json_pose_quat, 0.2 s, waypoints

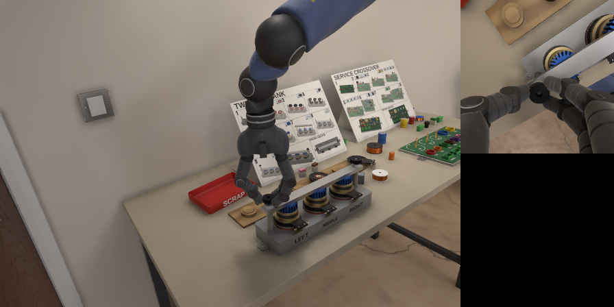R 719 156 998, -1 -1 -100, -73 -68 1, 16, tips 0 -20 175, 15 18 177, -15 19 177. Base. Camera 296 594 1382, 71 -58 -40, -66 -74 -11
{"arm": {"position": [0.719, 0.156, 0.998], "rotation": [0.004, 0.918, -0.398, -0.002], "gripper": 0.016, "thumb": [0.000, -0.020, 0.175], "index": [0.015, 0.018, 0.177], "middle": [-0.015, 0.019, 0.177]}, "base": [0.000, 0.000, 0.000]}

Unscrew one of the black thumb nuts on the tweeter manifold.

{"arm": {"position": [0.717, 0.156, 0.999], "rotation": [0.004, 0.983, -0.181, -0.002], "gripper": 0.001, "thumb": [0.000, 0.015, 0.156], "index": [0.015, -0.008, 0.165], "middle": [-0.015, -0.009, 0.165]}}
